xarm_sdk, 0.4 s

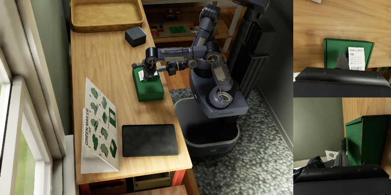R 464 4 861, 99 0 -17, -17 0 -99, 0. L 550 84 881, 7 -21 -98, 1 -98 21, 0. Base. Camera 858 1285 2152, -17 -63 -76, -98 19 6
right.set_servo_cartesian([464.0, 4.1, 860.9, -99.8, 0.0, -90.2])
right.set_gripper_position(2)
left.set_servo_cartesian([550.1, 84.0, 881.0, 168.1, -3.7, 1.2])
left.set_gripper_position(0)
base.move(0.0, 0.0, 0.0)

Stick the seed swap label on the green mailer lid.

right.set_servo_cartesian([459.4, 3.6, 830.1, -99.9, 0.0, -89.9])
right.set_gripper_position(0)
left.set_servo_cartesian([553.3, 14.1, 848.7, 168.0, -3.7, 0.7])
